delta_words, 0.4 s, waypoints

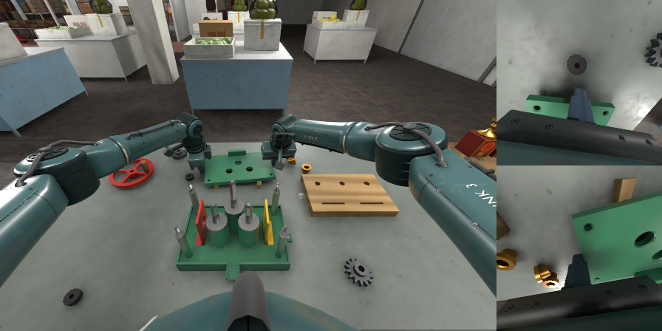R 98 478 556, -5 94 33, -99 -1 -12, 0. L -170 480 522, 0 99 16, -14 -16 98, 0. Base. Head 0 41. Camera 1308, 0 66 75, 100 0 0

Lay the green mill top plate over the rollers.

R left 18 near 2 ccw 1 tipleft 1 open 1 L right 16 away 2 tipaway 0 B500500500 E501500
